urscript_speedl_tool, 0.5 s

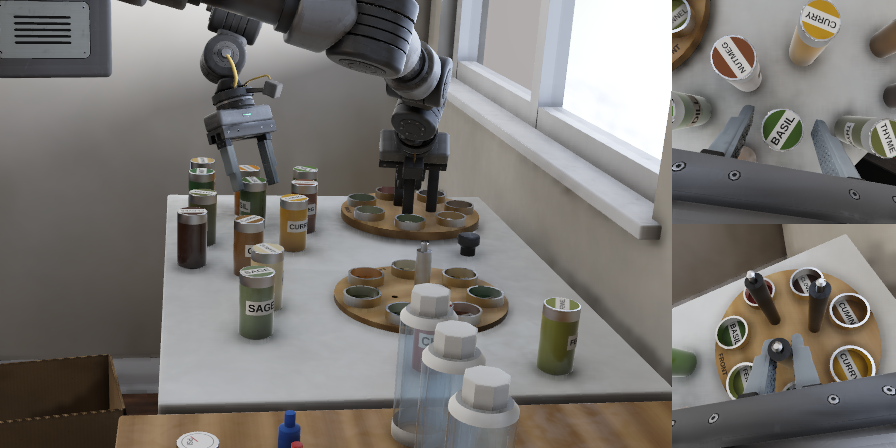R 149 433 1641, 3 73 68, 100 0 -4, 18. L -113 430 1583, 30 90 -31, -71 0 -70, 64. Camera 514, 2 30 95, 100 -5 0

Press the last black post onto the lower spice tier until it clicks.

speedl(in_tool([-0.003, -0.001, 0.005, 0.00, 0.00, 0.00]), a=5) # right
rq_move(252) # right
speedl(in_tool([-0.013, 0.000, 0.026, 0.00, 0.00, 0.00]), a=5) # left
rq_move(106) # left
